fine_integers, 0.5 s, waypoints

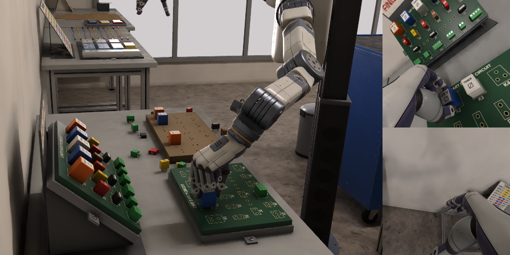R 613 -65 327, 0 0 -100, 100 0 0, 96, tips 15 -12 123, 21 106 124, 4 106 125, -13 107 122, -28 104 102. L 251 886 61, 1 0 -100, -90 -44 -1, 15, tips 15 -27 124, 15 -68 125, 6 -45 62, -10 -43 56, -22 -42 51. Base. Camera 150 1815 554, 14 -93 -35, -99 -17 4
61307,-6543,32743,-22218,-22200,-19,9600,1494,-1202,12307,2111,10563,12425,395,10632,12533,-1255,10667,12163,-2814,10435,10223,25081,88645,6070,-26541,16639,-127,1472,1454,-2682,12421,1519,-6776,12500,616,-4531,6244,-1021,-4261,5612,-2194,-4184,5057,0,0,0

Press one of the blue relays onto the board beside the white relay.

61372,-6392,32713,-22221,-22203,11,9600,1492,-1200,12307,2112,10562,12425,393,10631,12533,-1256,10666,12164,-2815,10434,10224,25069,88656,4098,-26579,16650,-129,14,1738,-5061,11735,1812,-4502,11818,618,-4534,6236,-1053,-4221,5605,-2155,-4185,5042,15,-17,1
